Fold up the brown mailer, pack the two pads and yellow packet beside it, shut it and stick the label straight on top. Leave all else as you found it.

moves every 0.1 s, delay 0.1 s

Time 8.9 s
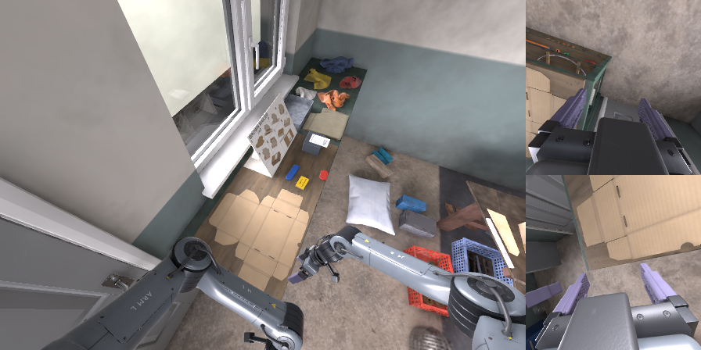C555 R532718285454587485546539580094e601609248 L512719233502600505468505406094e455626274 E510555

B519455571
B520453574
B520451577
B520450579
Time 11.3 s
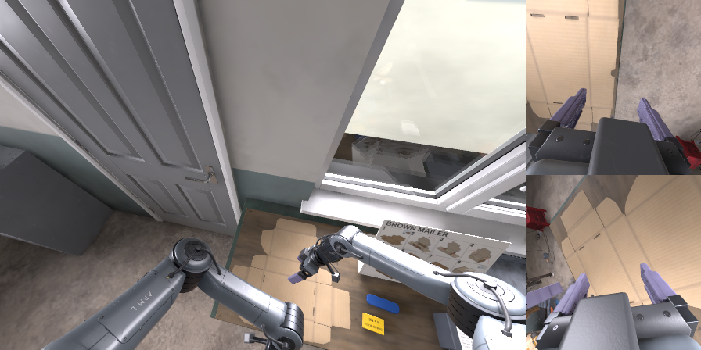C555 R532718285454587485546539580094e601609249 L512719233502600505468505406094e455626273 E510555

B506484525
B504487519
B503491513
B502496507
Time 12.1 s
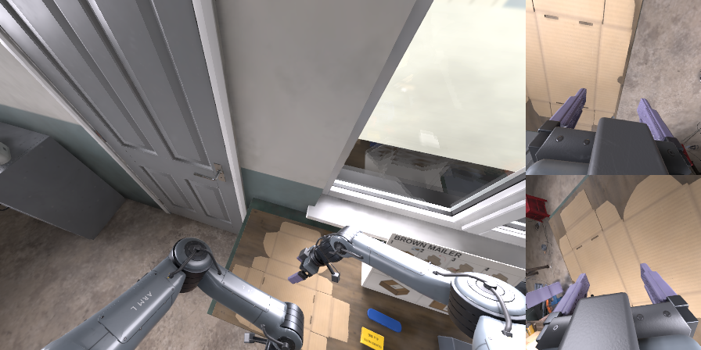C555 R532718285454587485546539580094e602609251 L512719233502600505468505406094e456626273 E510555

hold
E498501
E481510
E453524
E424539
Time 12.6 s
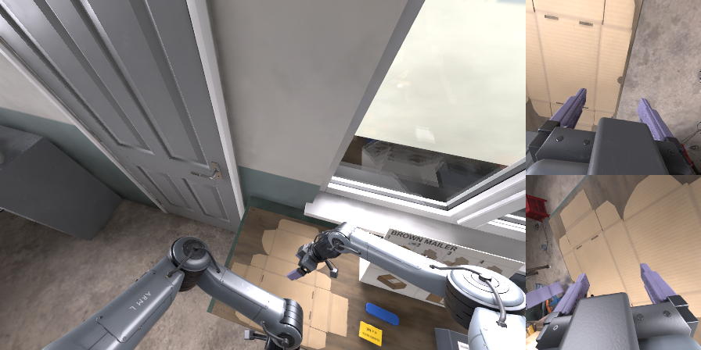C557 R530717286454587483543539582094e601608255 L512719233502600505472505404094e454625271 E508556

E409546
E416542
E443529
hold
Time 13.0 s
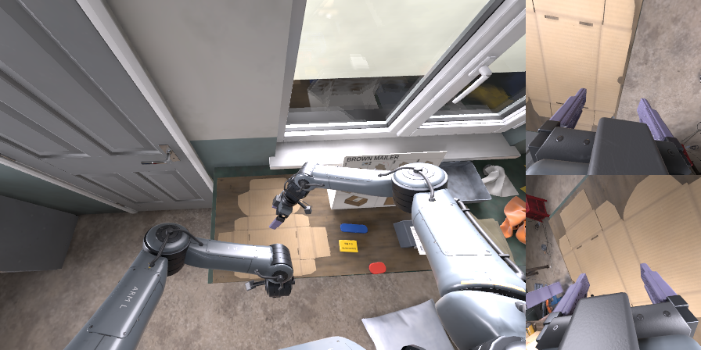C567 R509714296463587468512539592094e586605292 L511716241500600505507505400094e443622256 E487567

hold
hold
hold
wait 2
R500500500500500500460 L498508501500500500486
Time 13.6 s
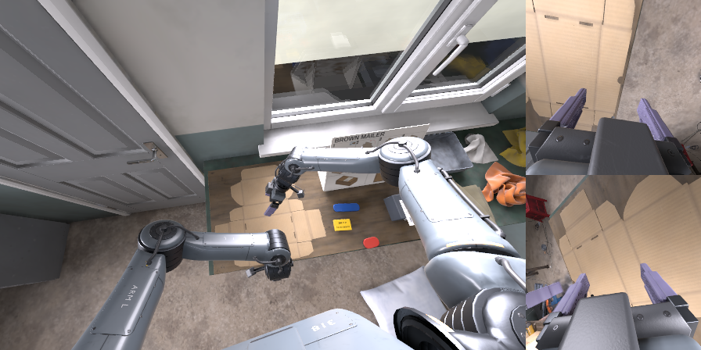C569 R505714298465587466506539592094e582605299 L511715242500600505513505401094e442622253 E483569

R500500500500500500460 L495516503
R500500500500500500460 L494520504500499500500
R499503500 L495519504
R494517503500499500460 L495517503500499500500
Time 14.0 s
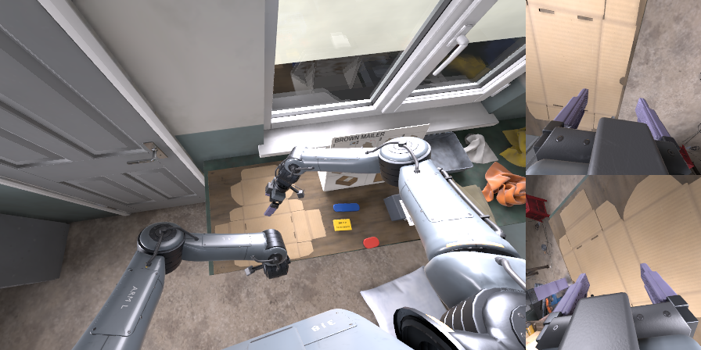C569 R505714298465587466506539592088e582605299 L509721243499600505514505401080e441623251 E483569

R489531505500499500460 L495515502
R487534505500499500460 L495513502
R489530505501499500460 L496512502
R492523505501499500469 L497511503
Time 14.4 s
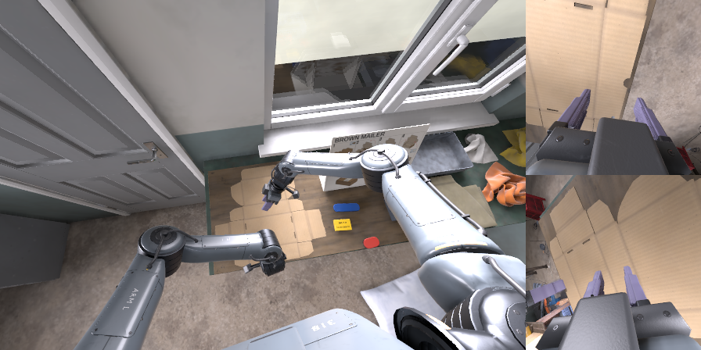C569 R501725299466587465505539592031e572611296 L507728244499600505515505401080e440625250 E483569

R494518503 L497510503500499500500
R496513502 L498508502
R497509501 L498507501
R498506501 L499506500
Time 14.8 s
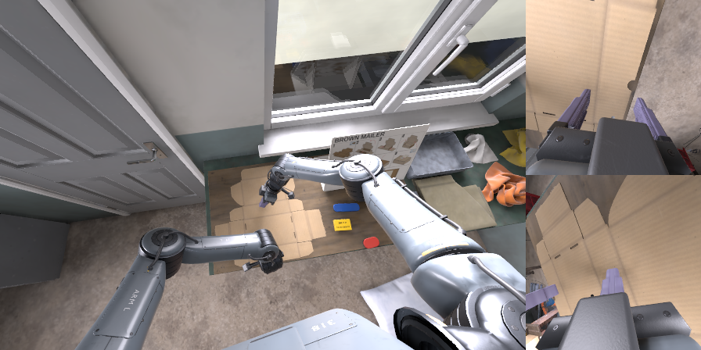C569 R498733301466587465504539592000e562616293 L506732245499600505516505401080e440626249 E483569

R499504501 L499505501
R500504500 L499504501
R501504499 L499504501
R501505498 L499503500
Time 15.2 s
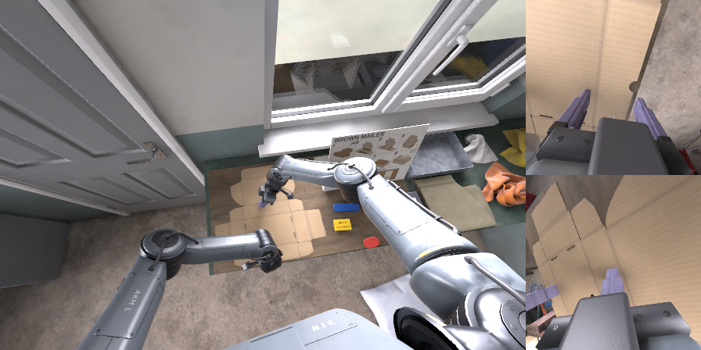C569 R498735301466587465504539592000e560618291 L505735246499600505515505401080e440626248 E483569

R501506497 Le501498502
R502506496
R502508495
hold
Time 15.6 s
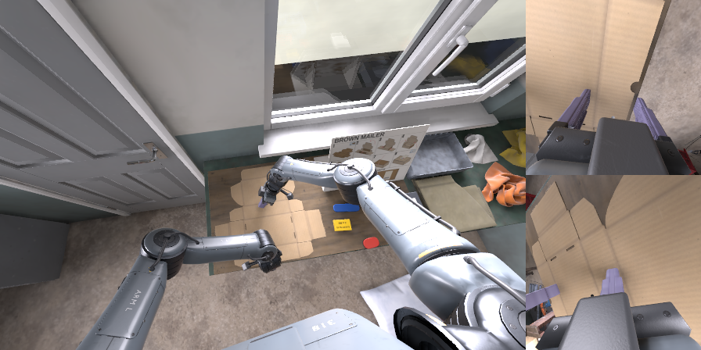C569 R498736301466587465504538592000e560618291 L505736246499600505516505401080e441626248 E483569

R502508495500499499500
hold
hold
hold
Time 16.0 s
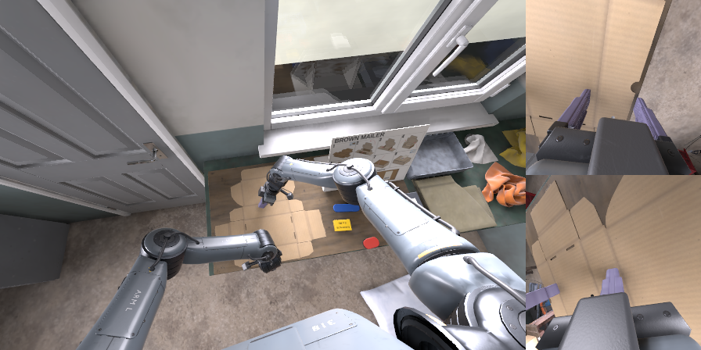C569 R498736301466587465503538592000e559618291 L505736246499600505516505401080e441626248 E483569

hold
L500500497
hold
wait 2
L500502498500499500500
